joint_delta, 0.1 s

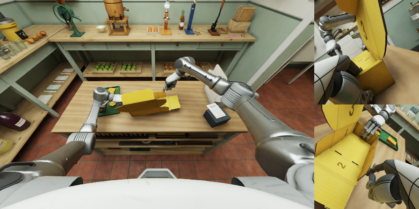R joints 60 31 -52 69 85 -74 -51, 720 -112 895, 1 -16 -99, -1 99 -16, 0, tips 27 86 102, 31 118 131, 6 44 71, -10 41 64. L joints 27 20 6 55 -102 96 85, 597 199 826, -5 -43 -90, -4 90 -43, 3, tips 18 -47 132, 23 -66 136, 6 -66 134, -11 -65 132. Torso joints 784. Base. Head 0 52. Camera 132 2 1475, 61 0 -79, 0 -100 0

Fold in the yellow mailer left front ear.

R472532496592482509553500t500500501i500500500m501499499r500500500 L501499499493498498497497t501478490i499523490m500509496r500507497 B500500500 E500499
